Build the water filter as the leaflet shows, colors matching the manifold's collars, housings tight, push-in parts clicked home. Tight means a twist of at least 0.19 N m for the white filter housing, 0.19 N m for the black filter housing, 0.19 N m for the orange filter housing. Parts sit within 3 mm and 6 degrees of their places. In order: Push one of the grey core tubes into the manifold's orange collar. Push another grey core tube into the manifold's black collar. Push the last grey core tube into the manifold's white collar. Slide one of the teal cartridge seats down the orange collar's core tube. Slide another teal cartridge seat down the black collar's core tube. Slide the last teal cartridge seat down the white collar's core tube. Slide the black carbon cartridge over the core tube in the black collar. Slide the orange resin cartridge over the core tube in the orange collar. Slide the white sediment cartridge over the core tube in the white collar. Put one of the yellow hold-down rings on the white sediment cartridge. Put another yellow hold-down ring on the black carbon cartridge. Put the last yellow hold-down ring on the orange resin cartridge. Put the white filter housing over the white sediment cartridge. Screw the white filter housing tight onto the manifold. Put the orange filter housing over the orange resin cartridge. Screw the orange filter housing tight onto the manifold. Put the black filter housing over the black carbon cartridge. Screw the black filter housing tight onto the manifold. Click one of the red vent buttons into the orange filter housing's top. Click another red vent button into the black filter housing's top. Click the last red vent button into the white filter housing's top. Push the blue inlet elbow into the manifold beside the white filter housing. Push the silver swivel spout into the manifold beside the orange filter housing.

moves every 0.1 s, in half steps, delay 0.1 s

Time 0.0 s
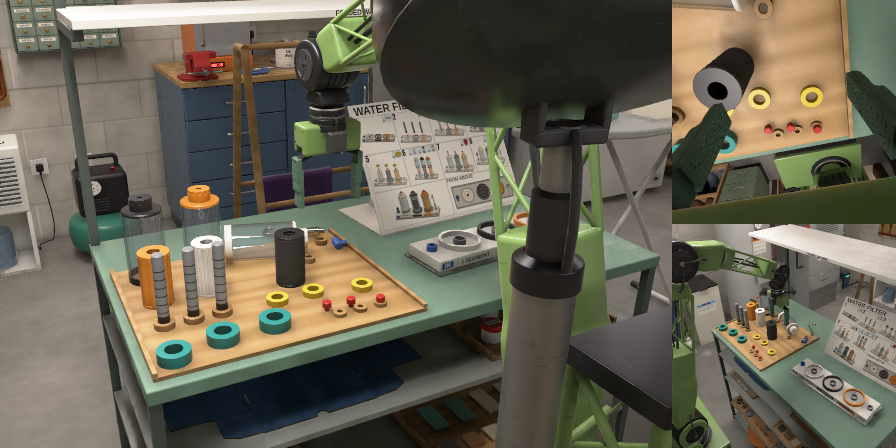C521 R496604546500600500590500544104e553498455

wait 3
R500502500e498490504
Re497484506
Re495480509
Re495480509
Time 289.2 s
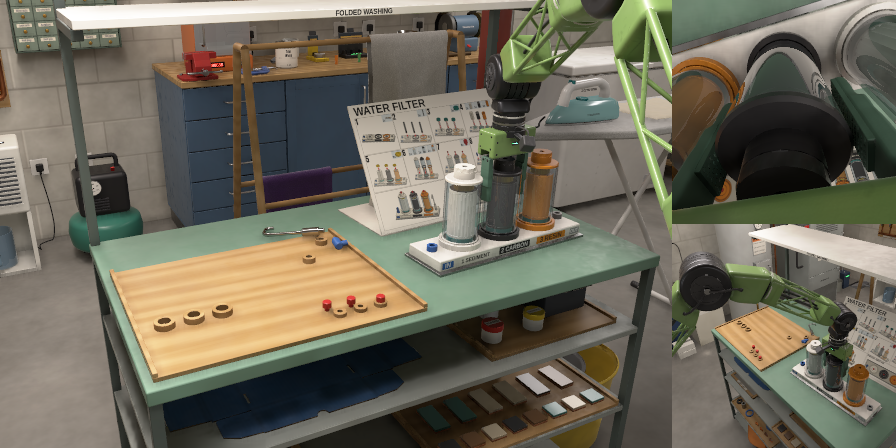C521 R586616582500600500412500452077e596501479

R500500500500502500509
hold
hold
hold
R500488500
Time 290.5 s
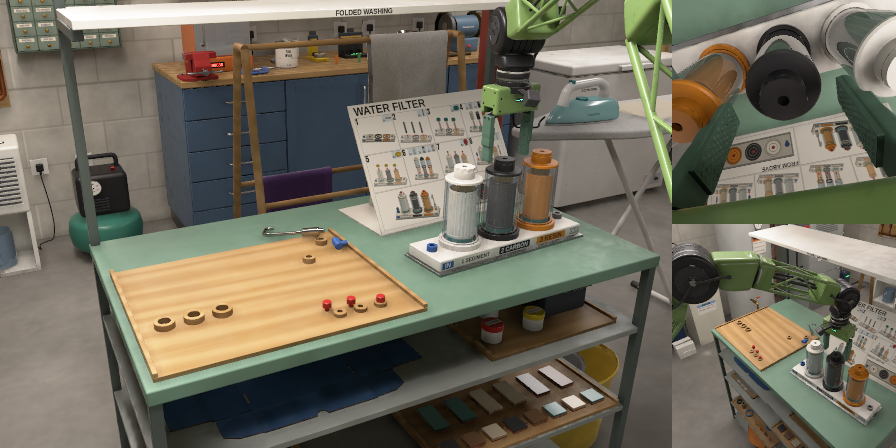C521 R584592579500600500414500449079e595491469

R439500416500466500460
R434512412500464500473
R433522417498462500500
R431532421498462500500
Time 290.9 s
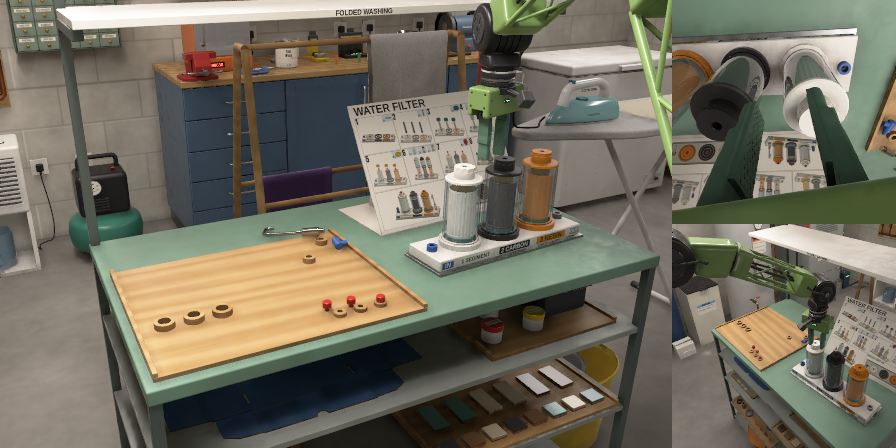C521 R571593561500600501430500428032e589482456

R430540427500464500500
R428546431500464500500
R429550435498462500500
R429554439498462500500
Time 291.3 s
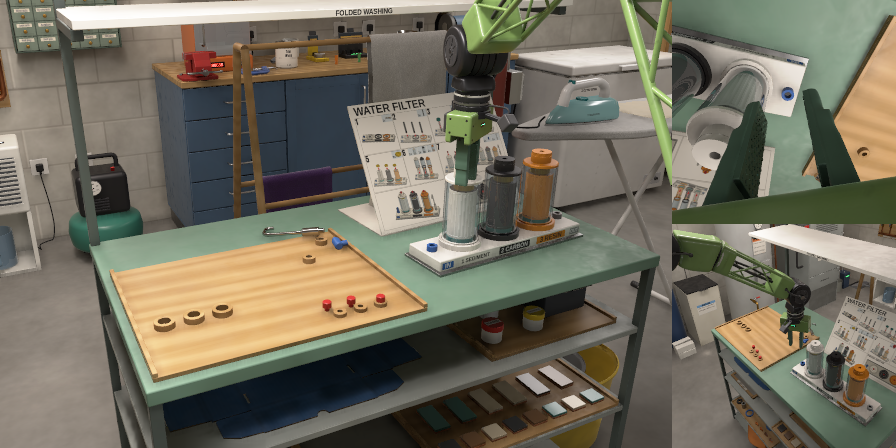C521 R556602546500600501453501412032e581479450

R427558439500464500500
R427560441500464500500
R428562443500464500500
R430560443500464502500
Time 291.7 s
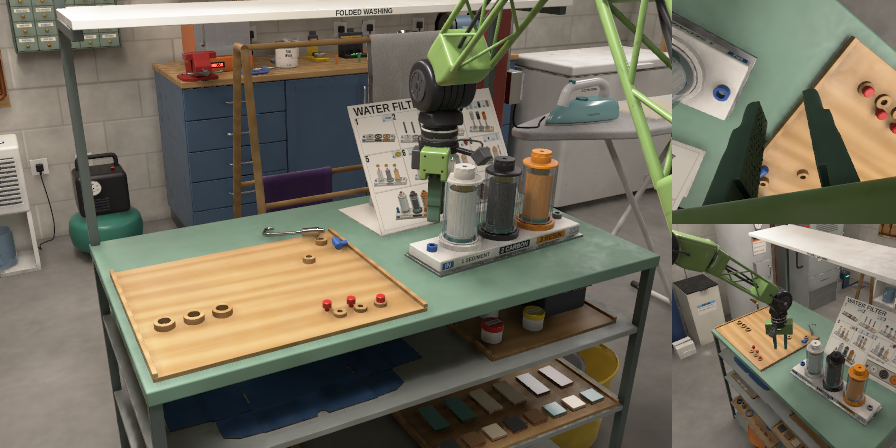C521 R542613535501600500475500403032e574480448

R428562443498464502500
R430562443498464500500
R430564445500464500500
R443556454500470500500
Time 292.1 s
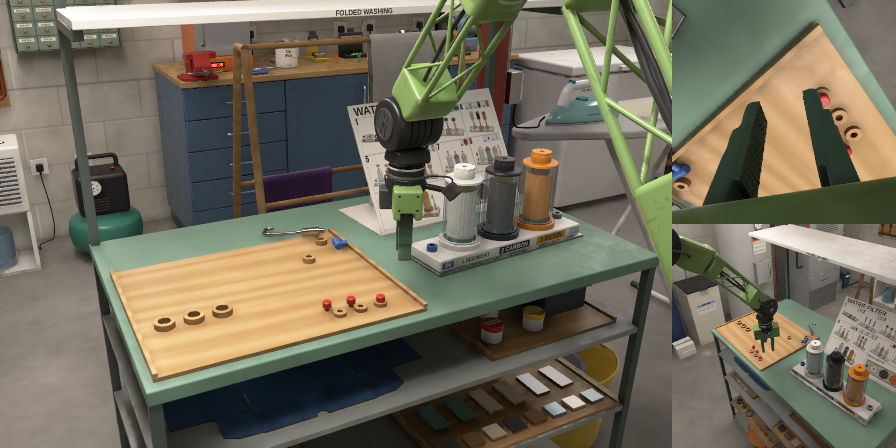C521 R525628521500600500505500400032e560483448

R463550470500482500500
R482538486500490502500
R495518494
R500502498
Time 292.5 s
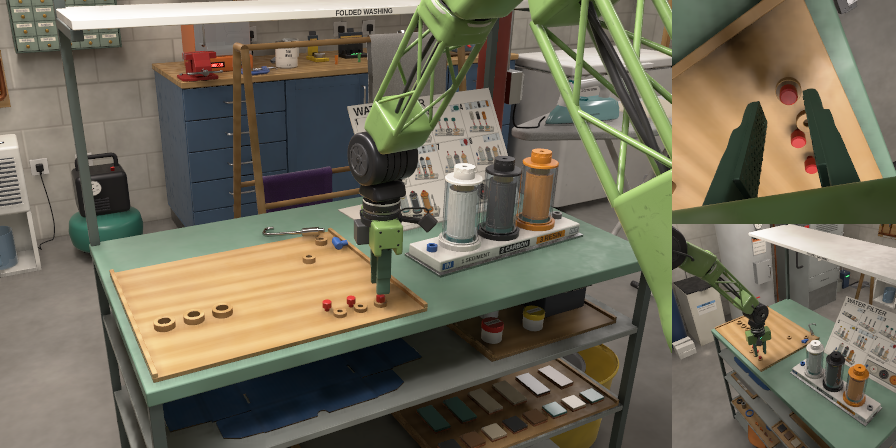C521 R518638515500600500518500402032e555486450

hold
hold
R502510498
R504522496498500500500
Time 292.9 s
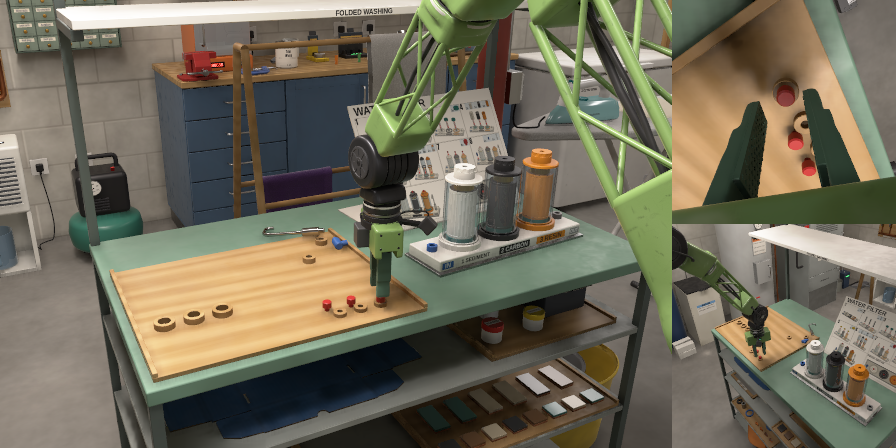C521 R518638515500600500518501402032e555487450

R504526498
R502520500
R500512500
hold
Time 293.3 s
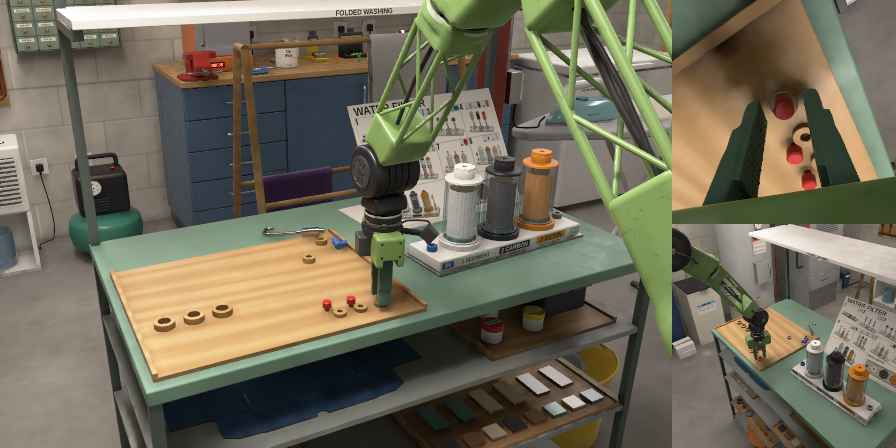C521 R519642515500600499518500402032e554488452

hold
R500498500500500500468
hold
hold
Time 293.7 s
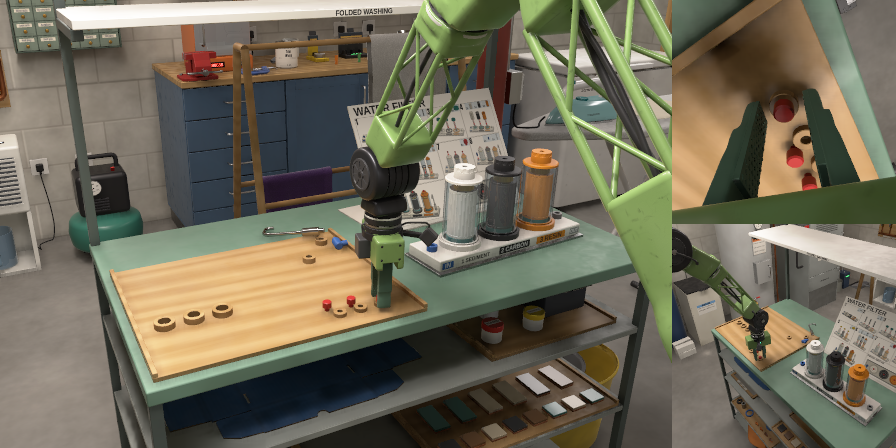C521 R518643515500600499518500402028e554489452

hold
hold
hold
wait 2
R500484500
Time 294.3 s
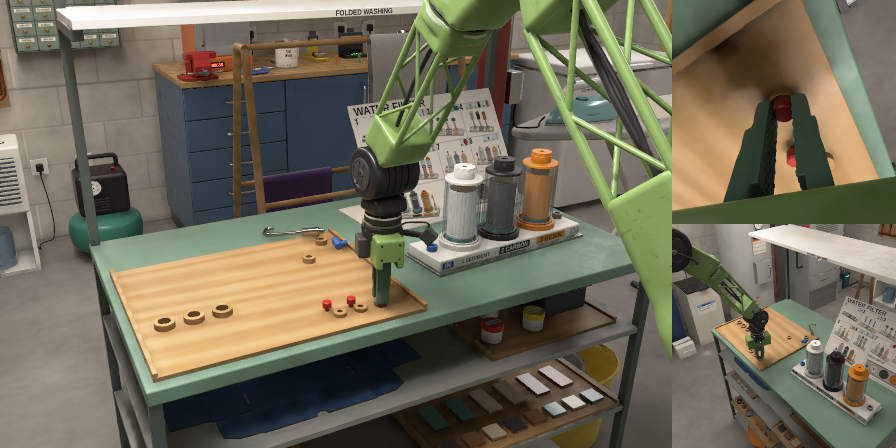C521 R518643515500600500518500402015e554489452

R504464504500498500500
R529448523500488500500
R557444546500476498500
R573440559500470500500
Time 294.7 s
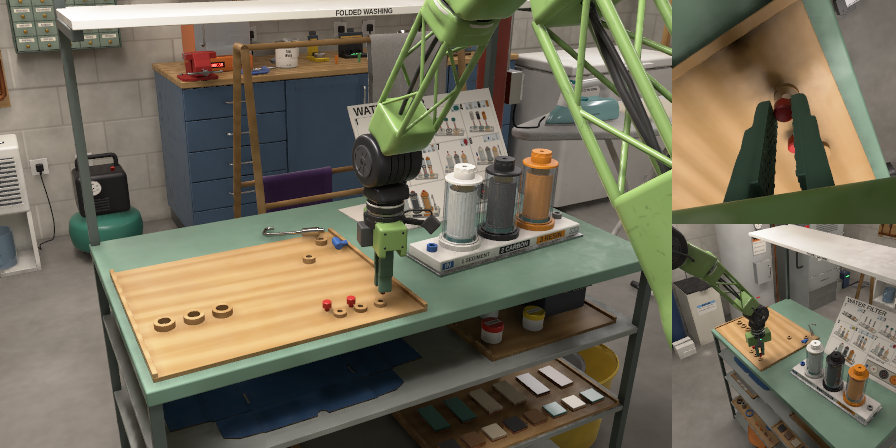C521 R522635518500600500524500403015e560485450

R573438561500470500500
R575440560500470500500
R573440561500470498500
R575438560502470498500
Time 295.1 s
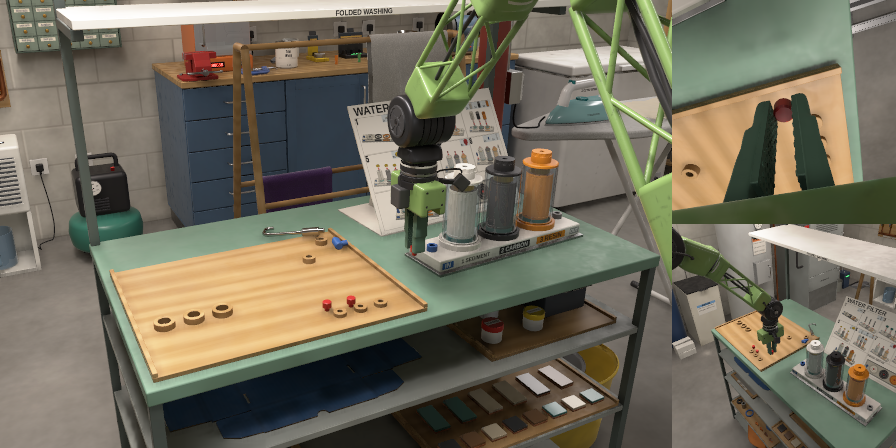C521 R536623529500600499543500410015e569482450

R573440561502470500500
R575440560500470500500
R573440561500468500500
R573440561500468500500
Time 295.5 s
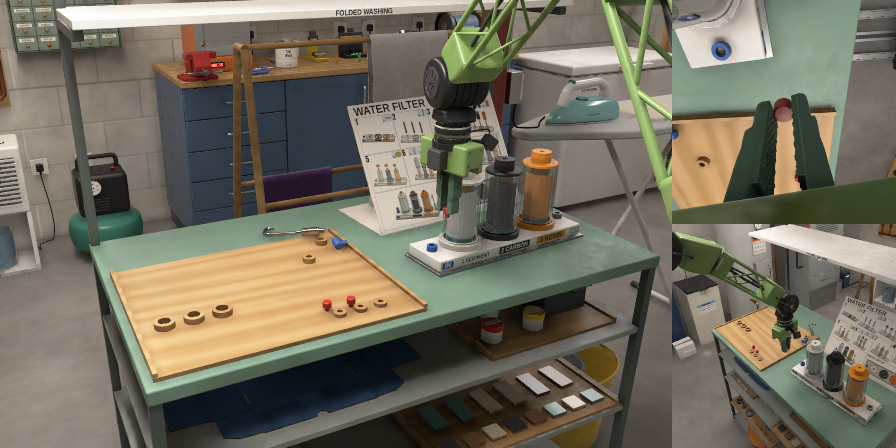C521 R552610542500600500562500422015e579480451

R575438560500470500500
R575440560500470498500
R573440561500470498500
R573442563500470500500
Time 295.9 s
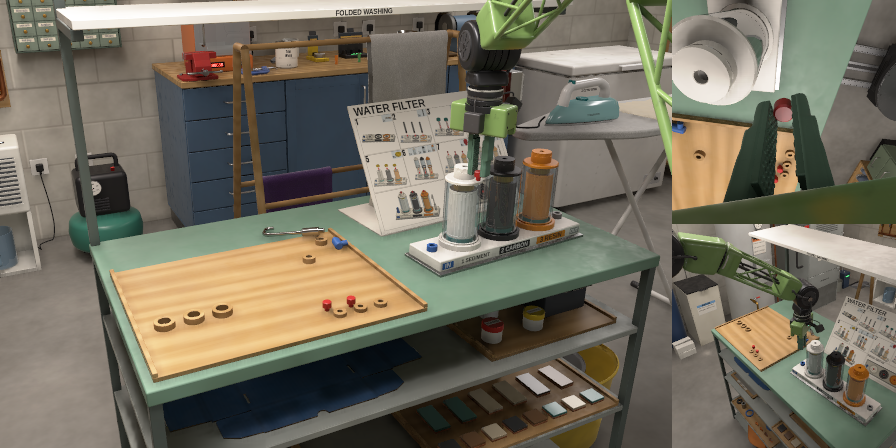C521 R568596555500600499579500438015e588481454

R575448564502468500500
R576472570502468500500
R577498578500468500500
R577516584500468500500
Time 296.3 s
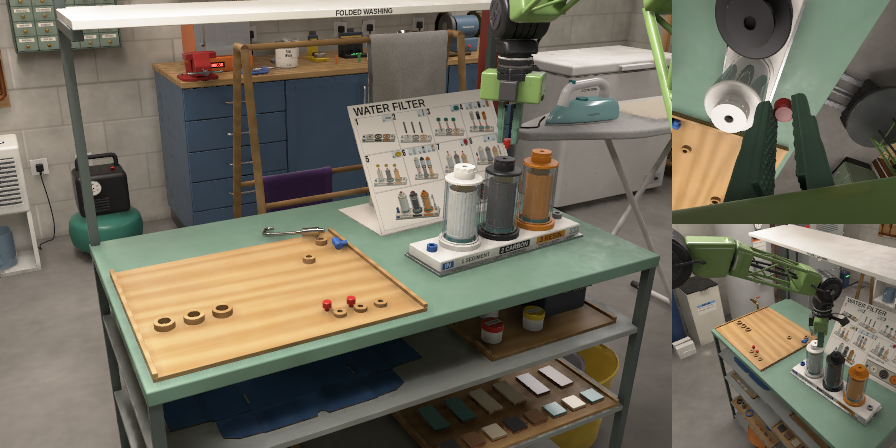C521 R584586569500600500591500458015e596485461

R577518584500468498500
R575514583502468498500
R571520579502470500500
R552526557502478500500
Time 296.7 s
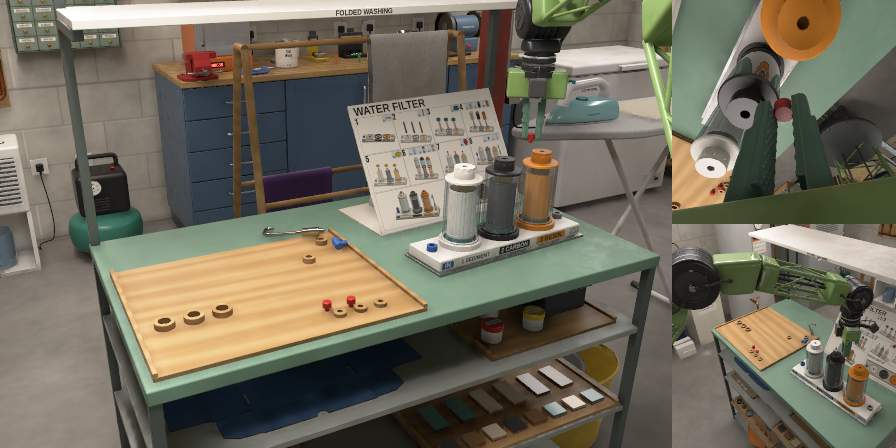C521 R603589589500600499599500484015e606500479

R530532533502486500500
R511522513
hold
hold
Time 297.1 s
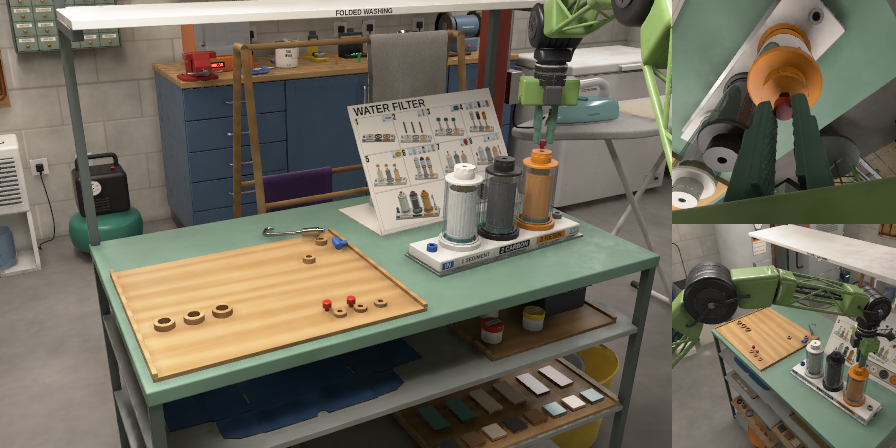C521 R609594595500600500600500493015e608504483

hold
hold
R500504500498500500500
R500510500
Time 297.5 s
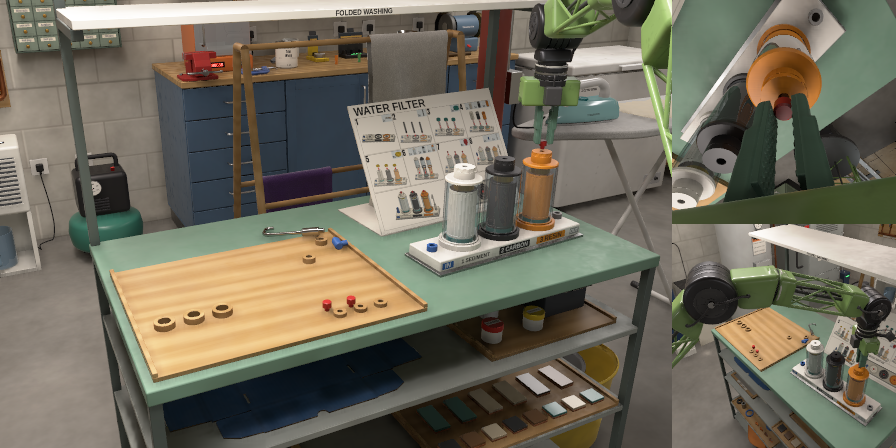C521 R608594595500600500600500493015e608504483

R500512500
R500510500
R500512500
R500512500
